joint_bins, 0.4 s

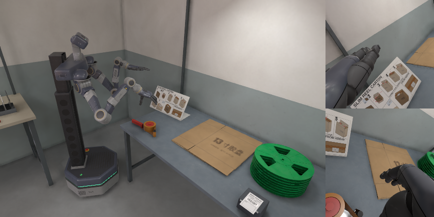R joints 54 64 -51 100 52 -88 26, 551 -265 303, 9 13 -99, 100 0 9, 96, tips 15 -12 123, 21 106 124, 4 106 125, -13 107 122, -28 104 102. L joints -6 47 -4 120 6 -104 17, 518 107 392, 41 -26 -88, -91 0 -42, 30, tips 55 -104 74, 27 -144 97, 4 -153 102, -18 -145 97, -40 -123 85. Torso joints 524. Base. Camera 397 -1670 996, 17 87 -46, 98 -18 2

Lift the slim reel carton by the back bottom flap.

127 129 128 128 127 128 129 255 128 128 128 128 128 128 128 128 128 128 128 128 128 128 128 129 127 129 128 130 128 127 79 129 128 128 128 128 128 128 128 128 128 128 128 128 128 128 128 123 47 138
